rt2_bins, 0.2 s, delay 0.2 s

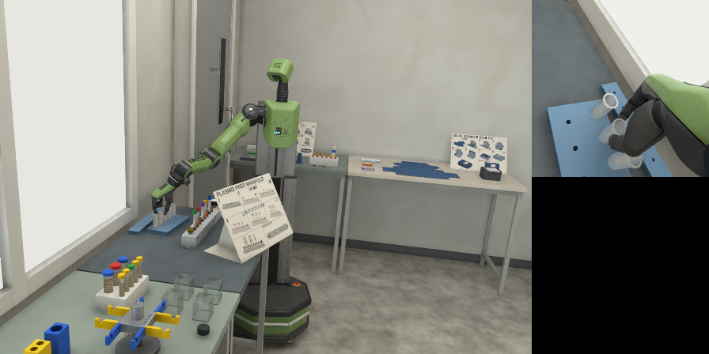R 559 -574 76, -3 -1 -100, 36 -93 0, 9, tips 15 30 124, 15 64 125, 7 44 69, -10 40 61. Base. Camera 2620 -275 803, -96 8 -25, 7 100 6

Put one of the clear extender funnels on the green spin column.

0 131 132 143 128 128 127 255 128 128 128 128 128 128 128 128 126 128 129 127 128 128 128
